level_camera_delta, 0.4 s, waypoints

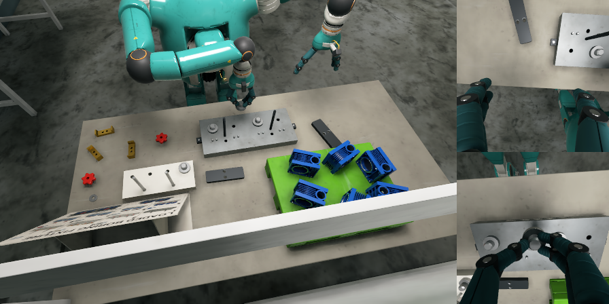R 38 694 624, -1 100 0, 99 1 17, 12, tips 0 -14 144, 12 15 146, -12 15 146. L 319 601 706, 1 100 0, -99 1 -17, 126, tips 0 75 145, 12 -74 147, -12 -74 147. Base. Camera 822, -1 87 50, 100 1 0

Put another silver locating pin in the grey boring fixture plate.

R619521494500500499489t500530482i500474487m500476488 L500500500500500500500
